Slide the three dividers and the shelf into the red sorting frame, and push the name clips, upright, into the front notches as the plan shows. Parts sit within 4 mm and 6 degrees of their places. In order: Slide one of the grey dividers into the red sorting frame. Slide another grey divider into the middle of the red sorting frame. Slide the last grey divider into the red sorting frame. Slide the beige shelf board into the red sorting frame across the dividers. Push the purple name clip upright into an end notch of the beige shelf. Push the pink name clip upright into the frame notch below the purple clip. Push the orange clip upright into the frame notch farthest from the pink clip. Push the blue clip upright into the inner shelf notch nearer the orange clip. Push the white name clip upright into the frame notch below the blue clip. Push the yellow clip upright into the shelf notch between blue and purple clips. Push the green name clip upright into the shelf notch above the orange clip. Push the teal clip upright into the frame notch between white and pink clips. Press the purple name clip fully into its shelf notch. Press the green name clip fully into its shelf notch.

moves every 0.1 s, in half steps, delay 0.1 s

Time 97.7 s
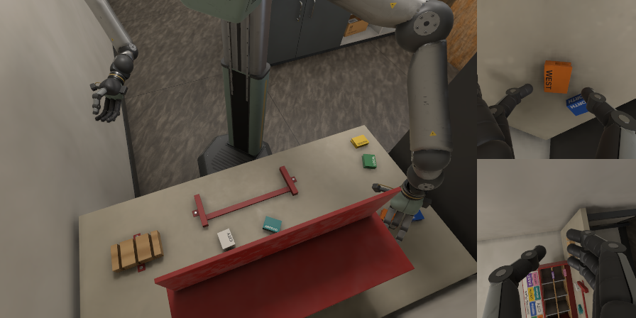C558 R370669409480517404503598517030t500476644i523523646m500523647r477523647e353602517 L624701320515599491552500586068t500545645i523398629m500459647r477398629e595577380

L501530502t500495500m500505500
L500524504t500495500m500505500
L500512504t500495500m500505500
L497502504t500495500m500505500
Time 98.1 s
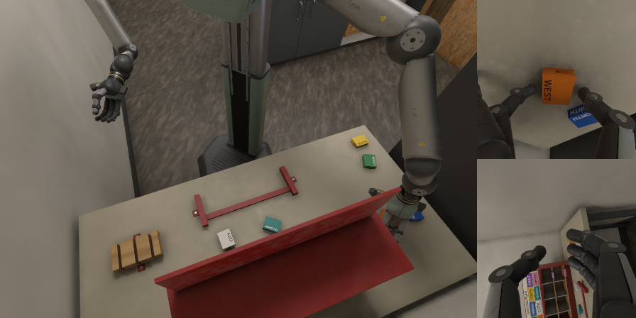C558 R370669408480517404503598517030t500476644i523523646m500523647r477523647e353602517 L624707320515599492552500586058t500540645i523398629m500464647r477398629e592582377

Lt500495500m500505500
Lt500495500m500505500
Lt500495500m500505500
Lt500495500m500505500
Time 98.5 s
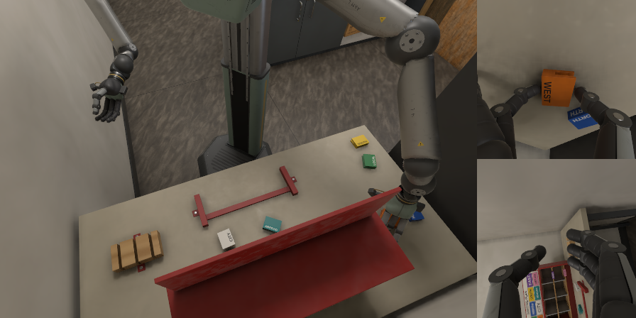C558 R370669408480517404503598517030t500476644i523523646m500523647r477523647e353602517 L624707320515599491552500586047t500535645i523398629m500470647r477398629e592583377

Lt500495500m500505500
Lt500495500m500505500
Lt500499500m500502500
L499494503t500496499i500502502m500507498r500502502
L499474503t500493498i500506505m500512496r500504504
L496454502500504500500t500491498m500514496r500506505
